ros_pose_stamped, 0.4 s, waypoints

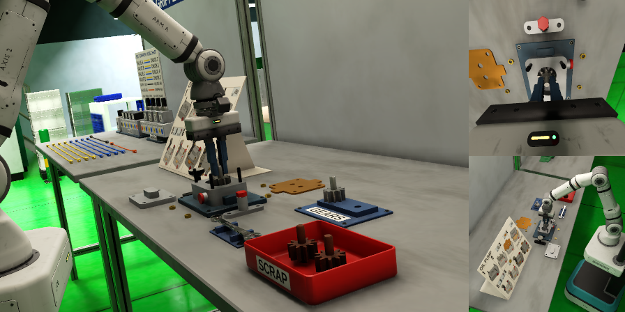R 508 175 80, 0 0 -100, -97 -26 0, 11. Camera 355 -971 301, 16 97 -17, 97 -18 -13
pose: {position: {x: 0.5075, y: 0.1750, z: 0.0799}, orientation: {x: -0.794, y: 0.607, z: 0.001, w: 0.002}}
gripper: {position: 0.0110}

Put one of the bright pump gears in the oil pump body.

pose: {position: {x: 0.5073, y: 0.1748, z: 0.0668}, orientation: {x: -0.794, y: 0.607, z: 0.001, w: 0.003}}
gripper: {position: 0.0000}
